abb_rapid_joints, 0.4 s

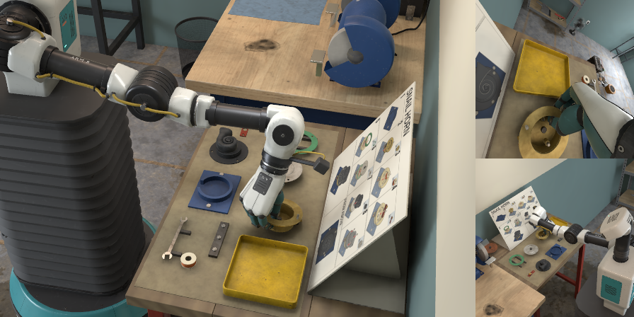R joints 76 3 19 -22 -101 116, 640 -334 30, 11 18 -98, -49 -84 -21, 0, tips 14 36 123, 17 49 123, 6 44 68, -9 40 60, -21 40 54. Torso joints 286. Base. Camera 734 -1254 1010, -13 75 -65, 98 17 0
MoveAbsJ [75.5,3.0,19.4,-21.5,-100.8,115.5], vmax, fine, tool0;
g_MoveTo 0.0;
Set_thumb [14.4,36.2,122.8];
Set_index [17.4,48.7,122.6];
Set_middle [6.2,43.6,67.8];
Set_ring [-9.5,39.9,59.9];
Set_little [-20.9,39.7,54.3];
Set_torso [285.7];
Set_base [0.0,0.0,0.0];

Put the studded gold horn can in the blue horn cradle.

MoveAbsJ [76.8,2.5,16.9,-21.7,-100.0,116.2], vmax, fine, tool0;
Set_thumb [17.1,53.7,116.0];
Set_index [19.7,35.3,116.1];
Set_middle [6.2,43.7,64.4];
Set_ring [-9.4,40.8,57.4];
Set_little [-20.8,40.4,52.5];
Set_torso [284.7];
